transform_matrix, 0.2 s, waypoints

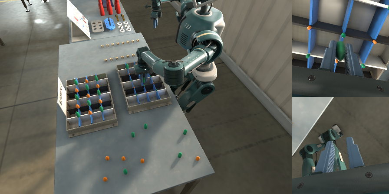R 267 -358 171, 0 0 -100, -38 -93 0, 24. L 380 193 96, 0 0 -100, 97 24 0, 17. Base. Camera 398 1015 898, -3 -65 -76, -100 4 0
right matrix: 0.926 -0.378 -0.003 0.267 -0.378 -0.926 0.001 -0.358 -0.003 0.000 -1.000 0.171; gripper: 0.024
left matrix: -0.242 0.970 -0.001 0.380 0.970 0.242 0.004 0.193 0.004 0.000 -1.000 0.096; gripper: 0.017
base: 0.000 0.000 0.000

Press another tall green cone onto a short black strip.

right matrix: 0.926 -0.378 -0.002 0.267 -0.378 -0.926 0.003 -0.358 -0.003 -0.002 -1.000 0.171
left matrix: -0.242 0.970 0.003 0.396 0.970 0.242 -0.002 0.139 -0.002 0.002 -1.000 0.097; gripper: 0.000
